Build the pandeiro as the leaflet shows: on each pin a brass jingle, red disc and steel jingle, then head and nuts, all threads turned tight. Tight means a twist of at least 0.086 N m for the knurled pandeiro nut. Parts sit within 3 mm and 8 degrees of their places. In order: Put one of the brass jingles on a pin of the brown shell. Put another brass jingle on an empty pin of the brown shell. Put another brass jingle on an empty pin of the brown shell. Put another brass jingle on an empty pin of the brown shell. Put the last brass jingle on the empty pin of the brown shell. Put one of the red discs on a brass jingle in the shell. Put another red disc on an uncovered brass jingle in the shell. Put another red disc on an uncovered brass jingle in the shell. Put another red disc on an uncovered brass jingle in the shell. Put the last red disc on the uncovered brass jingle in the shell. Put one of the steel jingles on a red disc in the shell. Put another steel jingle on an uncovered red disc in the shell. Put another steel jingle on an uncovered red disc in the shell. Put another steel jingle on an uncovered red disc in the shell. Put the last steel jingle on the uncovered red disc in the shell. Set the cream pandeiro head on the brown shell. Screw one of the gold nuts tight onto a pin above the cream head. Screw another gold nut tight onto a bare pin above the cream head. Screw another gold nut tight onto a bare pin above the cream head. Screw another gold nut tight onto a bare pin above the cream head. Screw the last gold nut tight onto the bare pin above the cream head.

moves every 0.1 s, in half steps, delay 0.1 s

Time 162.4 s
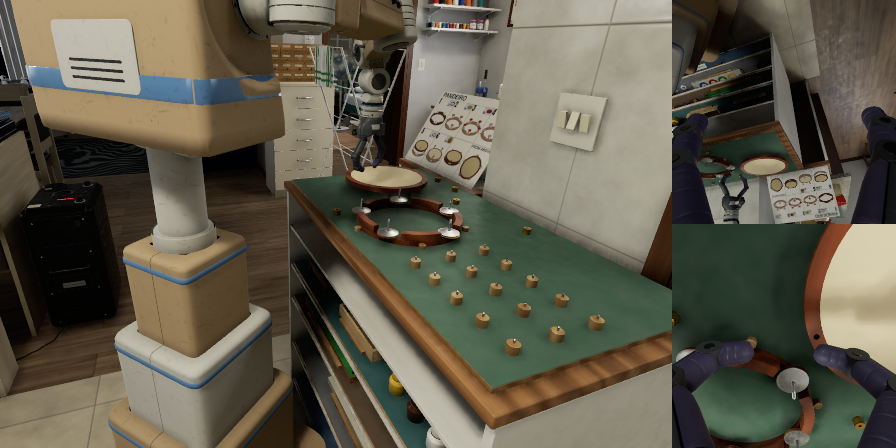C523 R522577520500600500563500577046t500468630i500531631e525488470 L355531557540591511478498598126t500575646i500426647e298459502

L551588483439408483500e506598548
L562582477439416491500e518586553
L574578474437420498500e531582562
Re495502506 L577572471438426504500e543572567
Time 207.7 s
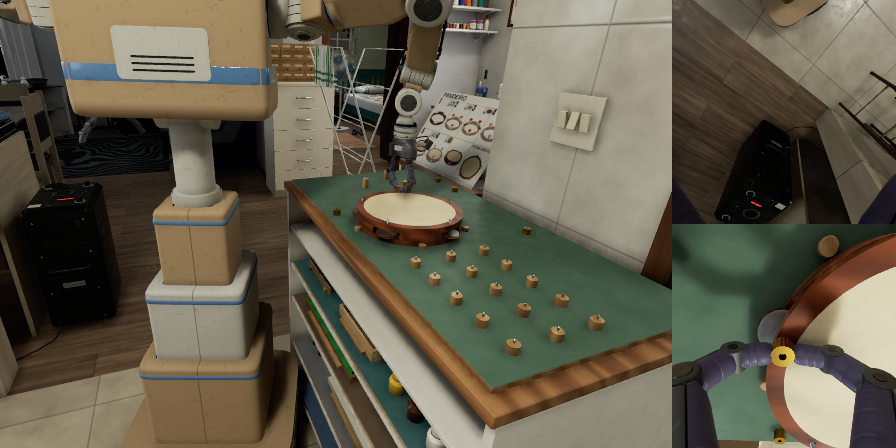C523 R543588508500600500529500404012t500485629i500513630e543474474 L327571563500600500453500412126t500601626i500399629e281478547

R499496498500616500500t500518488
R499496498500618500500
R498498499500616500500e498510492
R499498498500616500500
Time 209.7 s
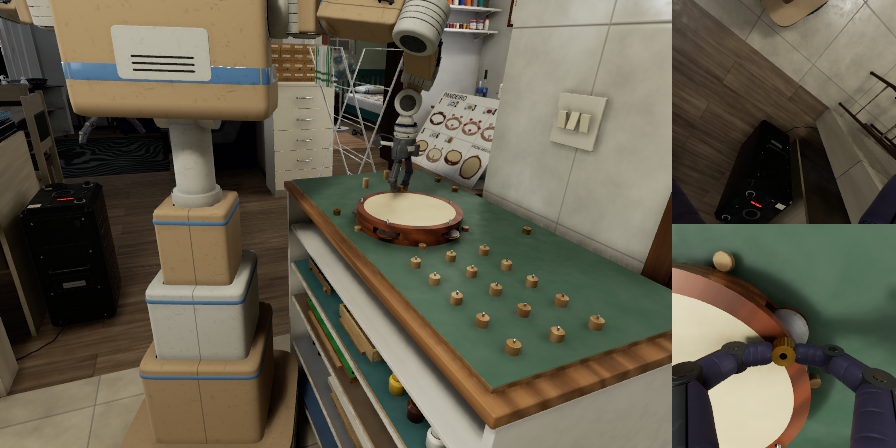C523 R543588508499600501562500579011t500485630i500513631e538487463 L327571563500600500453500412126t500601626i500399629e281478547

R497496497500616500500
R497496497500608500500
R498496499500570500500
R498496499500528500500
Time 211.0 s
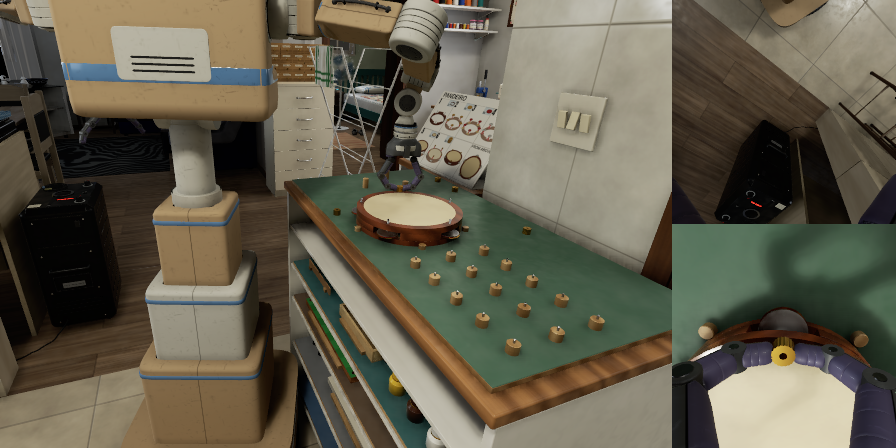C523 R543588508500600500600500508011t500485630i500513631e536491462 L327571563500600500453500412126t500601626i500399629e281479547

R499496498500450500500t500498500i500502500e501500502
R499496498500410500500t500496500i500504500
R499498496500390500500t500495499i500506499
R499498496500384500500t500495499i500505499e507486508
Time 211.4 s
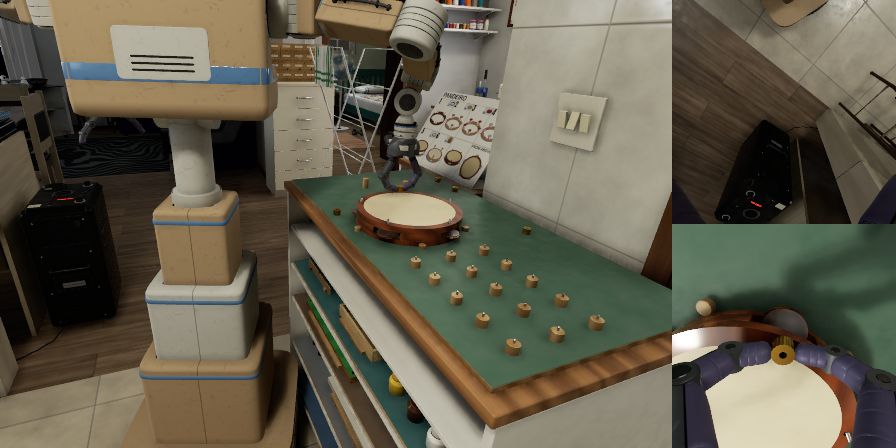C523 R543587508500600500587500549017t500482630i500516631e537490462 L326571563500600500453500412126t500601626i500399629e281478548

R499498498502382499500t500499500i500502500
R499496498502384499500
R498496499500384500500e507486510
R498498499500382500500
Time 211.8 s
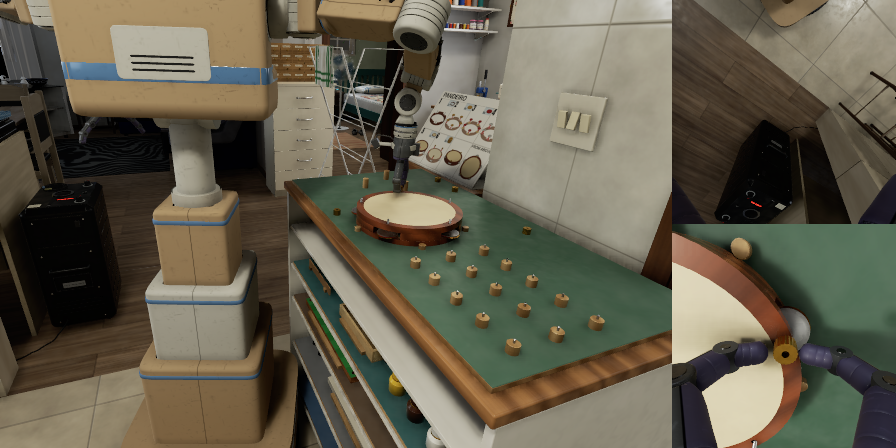C523 R543587508500600500524500597023t500480630i500519631e538486464 L327571563500600500453500412126t500601626i500399629e281478548

R499498498500382500500
R499498496502384499500e506484505
R499496498502382499500
R499496496500384500500e506490507
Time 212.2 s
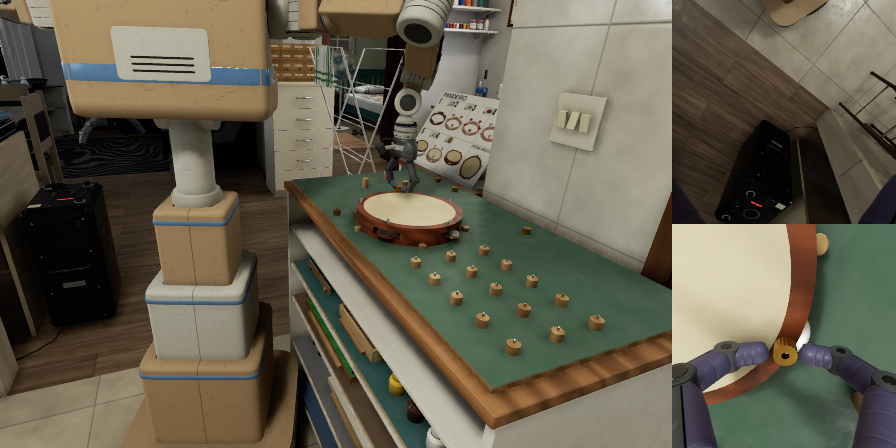C523 R543587508500600500436499577022t500480630i500519631e540483466 L327571563500600500453500412126t500601626i500399629e281479547

R499496498500384500500
R499498498502382499500
R498500499502384499500e504488507
R498498499502384499500
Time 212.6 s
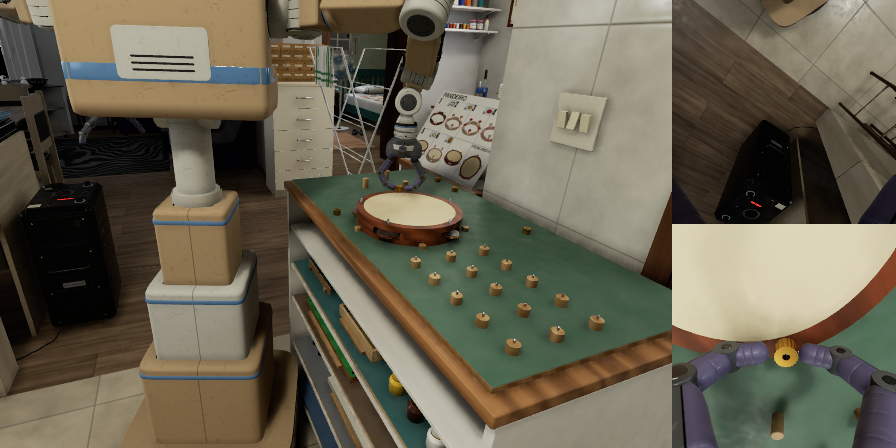C523 R543587508499600500401499516022t500480630i500519631e541480468 L327571563500600500453500412126t500601626i500399629e281478548

R499498496499382498500e505490509
R499496498499384498500
R499496498500384500500
R499498498502384499500e505486509
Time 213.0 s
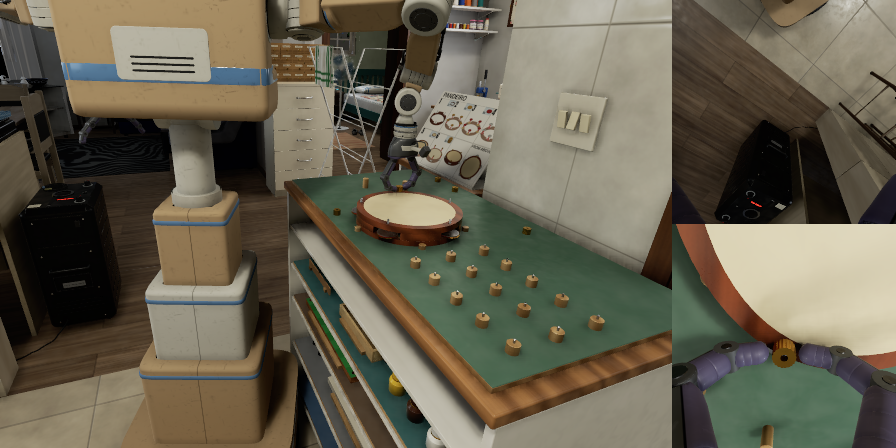C523 R543587508500600500428500431022t500480630i500519631e542477471 L327571563500600500453500412126t500601626i500399629e281478547

R499498498502382499500e501494504
R499498498502382499500
R497498497500380500500
R498496499500384500500e506488513
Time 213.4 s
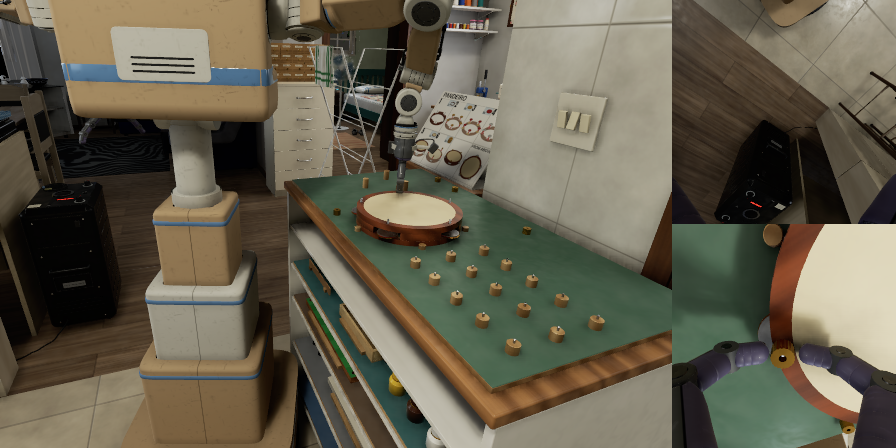C523 R543588508500600500492500400022t500480630i500519631e543476472 L327571563500600500453500412126t500601626i500399629e281479547

R498498499500382500500
R499498498502382499500
R499498496502382499500e502490508
R499496498502392499500
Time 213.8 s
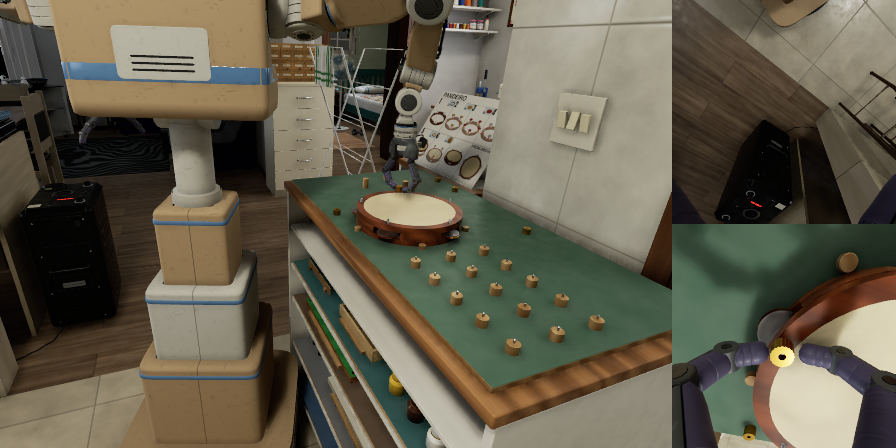C523 R543588508500600500575500434022t500480630i500519631e544472475 L327571563500600500453500412126t500601626i500399629e281478548

R499496498500428500500
hold
hold
hold
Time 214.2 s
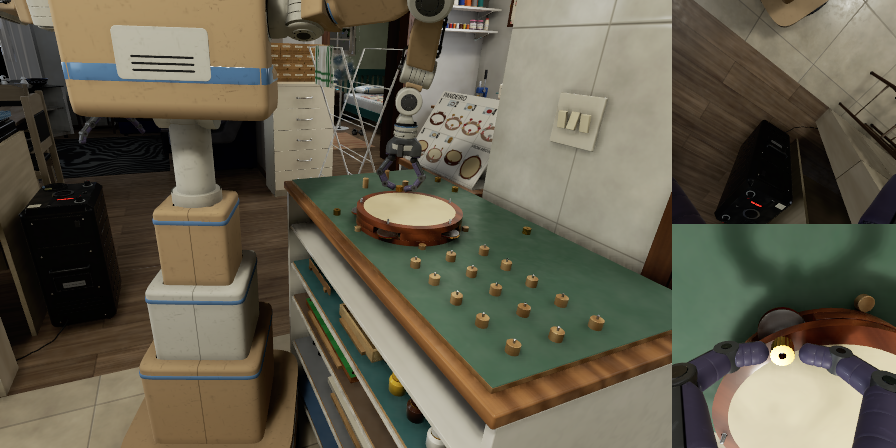C523 R543587508499600500592501461022t500480630i500519631e544472476 L327571563500600500453500412126t500601626i500399629e281478547

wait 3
R499498498
hold
hold
R498498499501502498500t500506500i500494500
R496500499501504498500
R495498497502508499500t500505500i500494500
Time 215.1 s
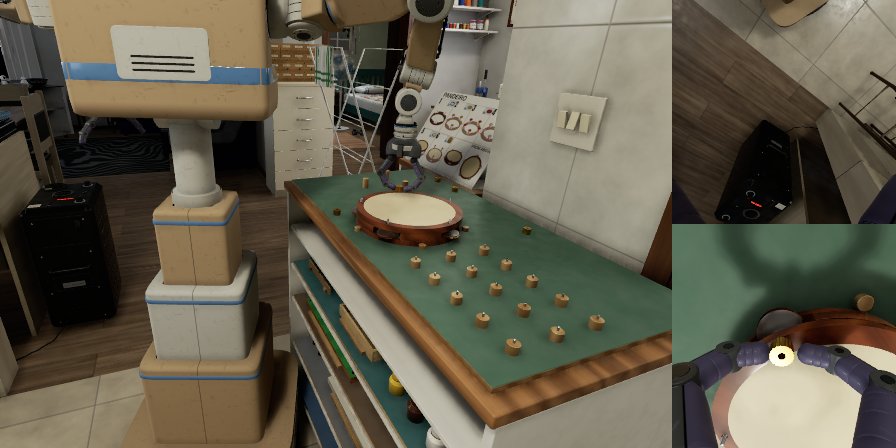C523 R543588508500600500592500460017t500483630i500517631e544472476 L327571563500600500453500412126t500601626i500399629e281478547

R499498496500518500500t500498499i500494499
R499498498500554500500t500504496i500489493e498508492
R499498498500590500500t500512492i500480486
R498498499500610500500t500518488i500474479e496512487
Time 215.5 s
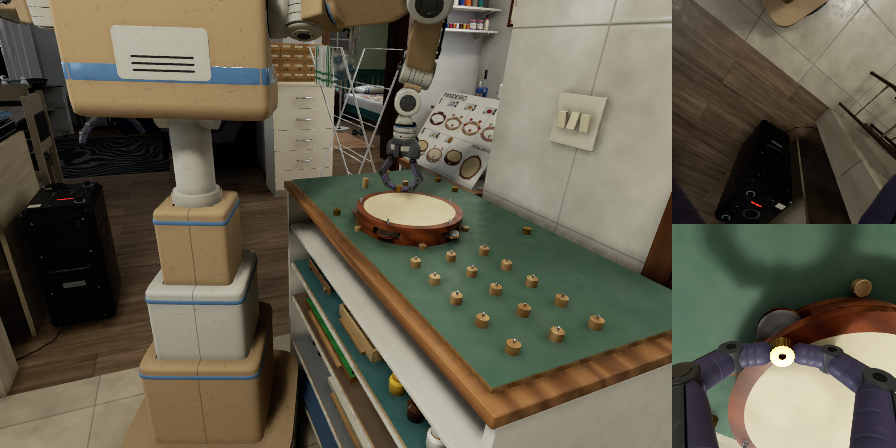C523 R543588508500600500578500437012t500484629i500513631e544472476 L327571563500600500453500412126t500601626i500399629e281478547

R498496499500616500500t500517489i500475481
R498496499500616500500t500518489i500473480
R498496499502616499500e493512483
R499496498502616499500
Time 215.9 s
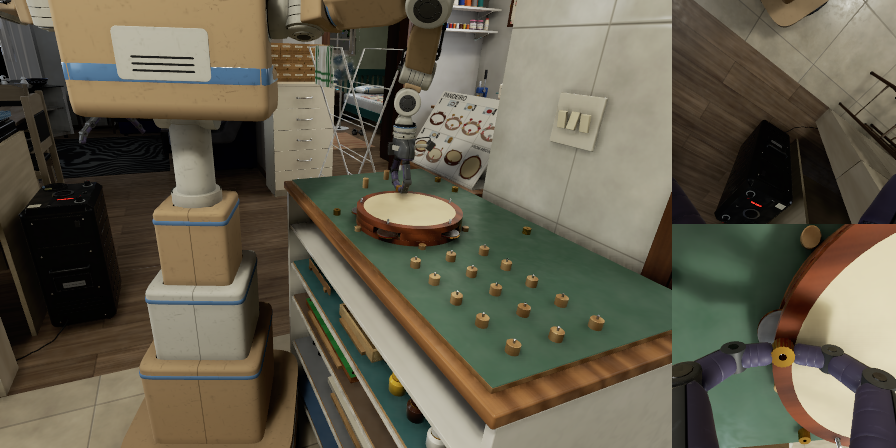C523 R543588508500600500509500400011t500485629i500513631e543474474 L327571563500600500453500412126t500601626i500399629e281478547

R499496498502616501500
R499496498501614502500e494512487
R498496499500618500500
R498496499500616500500
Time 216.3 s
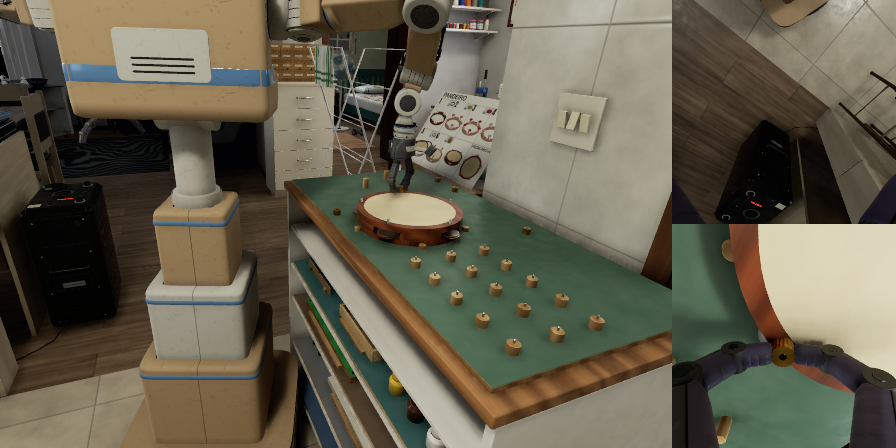C523 R543588508500600500434500425011t500485629i500513631e542477471 L327571563500600500453500412126t500601626i500399629e281479547

R497496497500616500500e494514487
R499498496500616500500
R499496498502618499500
R499496498502618499500e495512489
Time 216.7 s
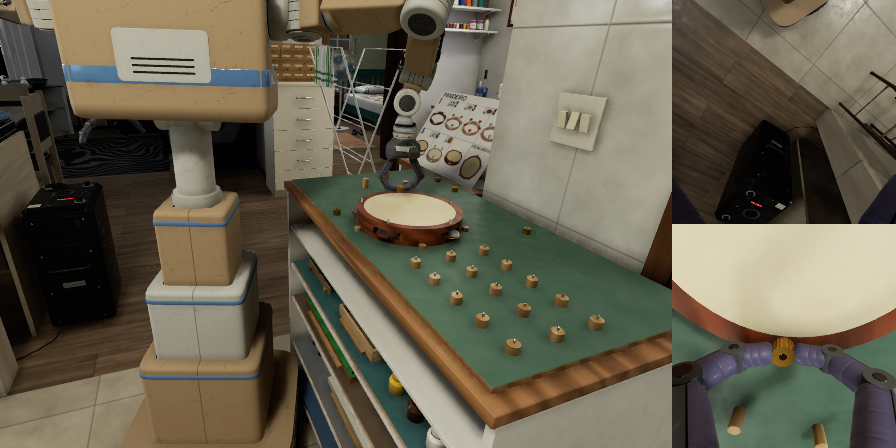C523 R543588508500600500400500508011t500485629i500513631e541480468 L327571563500600500453500412126t500601626i500399629e281479547

R498496499500616500500
R498496499501618502500e493518490
R499496498500616500500
R499496496502616499500
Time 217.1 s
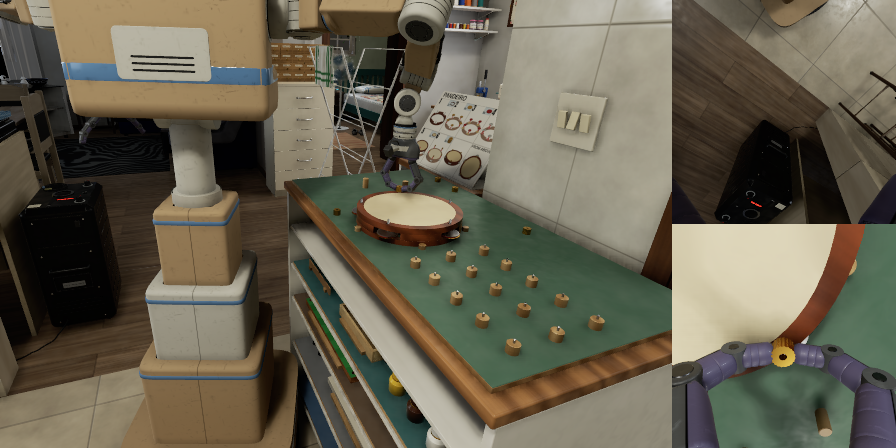C523 R543588508500600500438500578011t500486629i500513631e540483466 L327571563500600500453500412126t500601626i500399629e281479547

R497496497500616500500e492518488
R498496499500616500500
R498496499500616500500
R499496498502616499500e494510493
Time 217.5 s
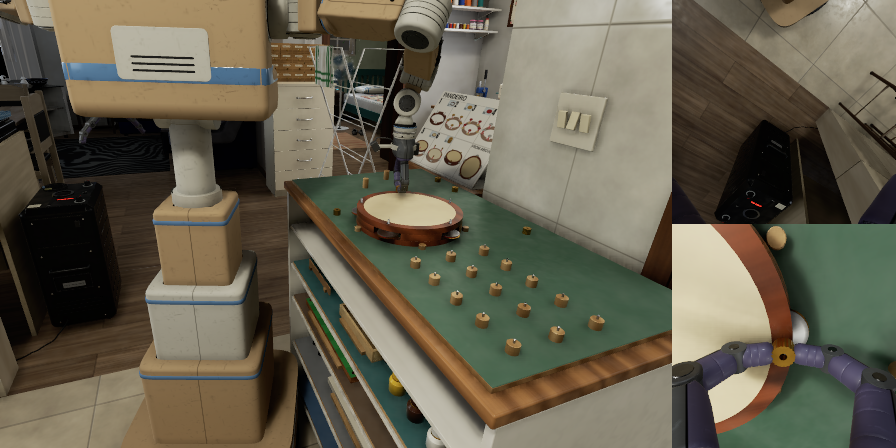C523 R543588508500600500505500600011t500486630i500513631e539486464 L327571563500600500453500412126t500601626i500399629e281478547

R498496499500614500500e493518492
R498496499500616500500
R498496499500616500500
R499496498502616499500e491516492
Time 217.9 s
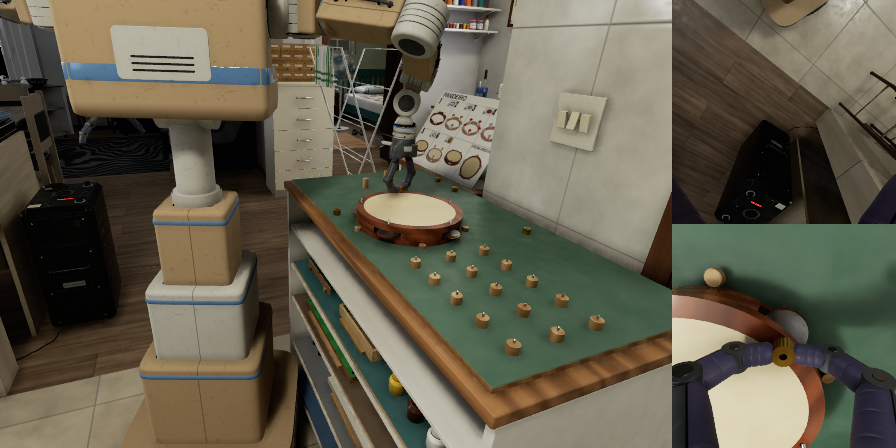C523 R543588508500600500576500565011t500486630i500513631e537489463 L327571563500600500453500412126t500601626i500399629e281478547

R499496498502608499500
R499496498500572500500
hold
hold
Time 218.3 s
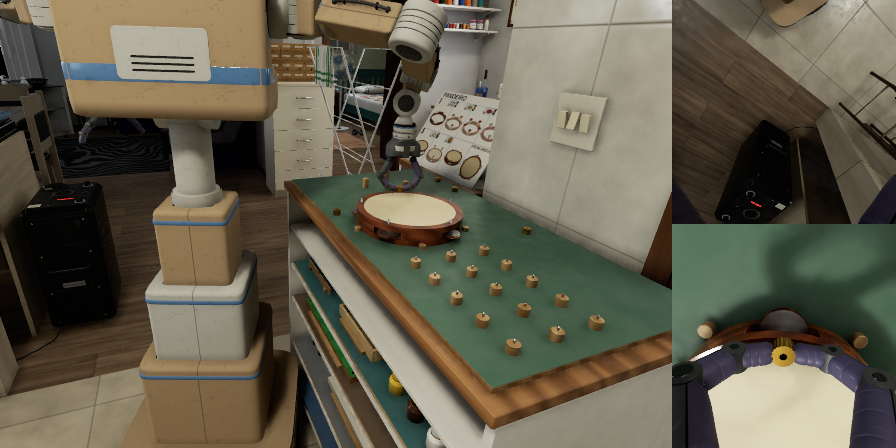C523 R543588508501600500600499508011t500486630i500513631e536491462 L327571563500600500453500412126t500601626i500399629e281478547

hold
Rt500509495i500484491
R498496499502490499500t500499500i500499500
R498496499500450500500t500498500i500502500
R498496499500410500500t500496500i500504500e504492505
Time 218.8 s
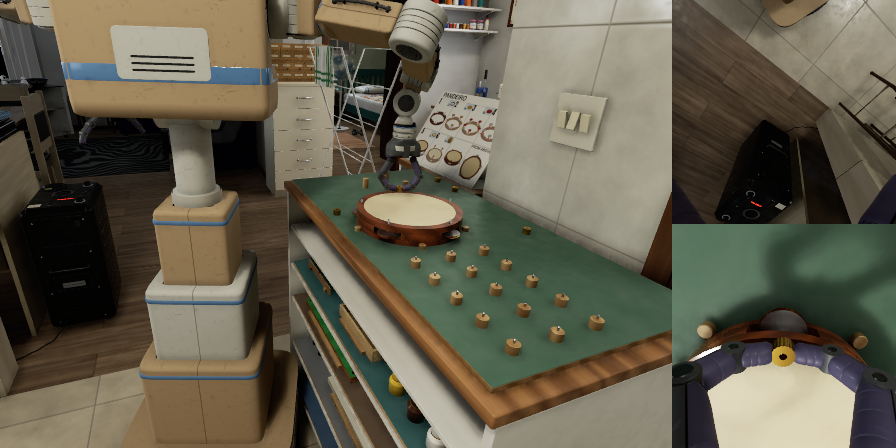C523 R543588508501600500598499521014t500484630i500514632e537490462 L327571563500600500453500412126t500601626i500399629e281478548

R497498497500386500500t500495500i500506499
R499498498500382500500i500505499
R499498496500382500500t500499500i500503499e507484508
R499496498500384500500
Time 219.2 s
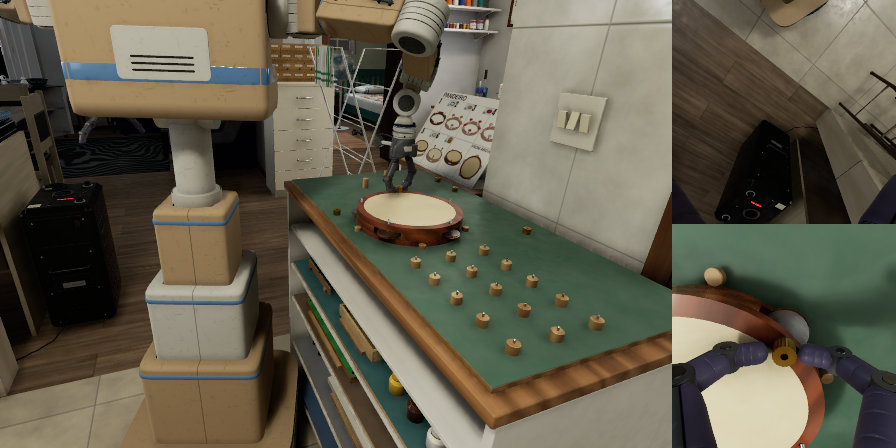C523 R543588508500600500560499580023t500479630i500519631e537488463 L327571563500600500453500412126t500601626i500399629e281478548

R499496498500384500500i500499500e506486505
R499496498499382498500
R499498498499384498500e504488507
R499498496500382500500
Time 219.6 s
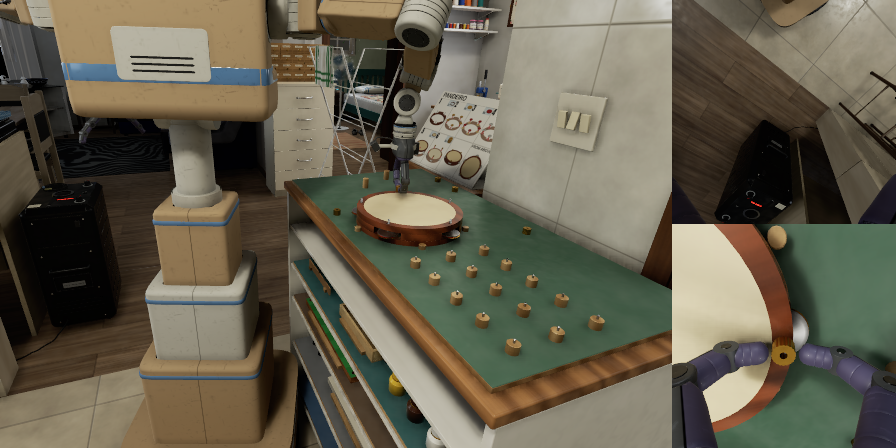C523 R543588508501600500483500599022t500480630i500519630e539485465 L327571563500600500453500412126t500601626i500399629e281479547

R499498498500382500500e508488506
R497498497500382500500
R498498499500384500500e504486507
R499496498499382498500
